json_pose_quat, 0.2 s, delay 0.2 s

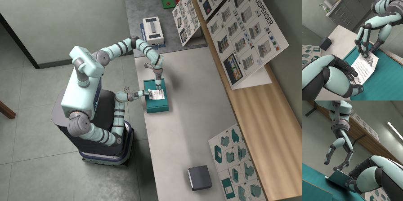R 426 127 95, 80 30 -52, 56 -9 82, 0, tips 13 35 104, 17 44 105, 3 48 105. L 474 185 110, -2 5 -100, -27 96 6, 19, tips 13 -24 105, 17 -56 106, 3 -55 105. Base. Camera 618 -709 1526, -11 48 -87, 99 14 -4
{"right": {"position": [0.426, 0.127, 0.095], "rotation": [0.220, 0.591, 0.639, 0.441], "gripper": 0.000, "thumb": [0.013, 0.035, 0.104], "index": [0.017, 0.044, 0.105], "middle": [0.003, 0.048, 0.105]}, "left": {"position": [0.474, 0.185, 0.110], "rotation": [0.007, 0.138, -0.990, -0.028], "gripper": 0.019, "thumb": [0.013, -0.024, 0.105], "index": [0.017, -0.056, 0.106], "middle": [0.003, -0.055, 0.105]}, "base": [0.000, 0.000, 0.000]}

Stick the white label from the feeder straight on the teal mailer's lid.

{"right": {"position": [0.423, 0.127, 0.084], "rotation": [0.199, 0.602, 0.651, 0.418], "thumb": [0.014, 0.040, 0.102], "index": [0.017, 0.038, 0.103], "middle": [0.003, 0.046, 0.104]}, "left": {"position": [0.473, 0.160, 0.088], "rotation": [0.006, 0.138, -0.990, -0.026], "gripper": 0.020, "thumb": [0.013, -0.023, 0.105]}}
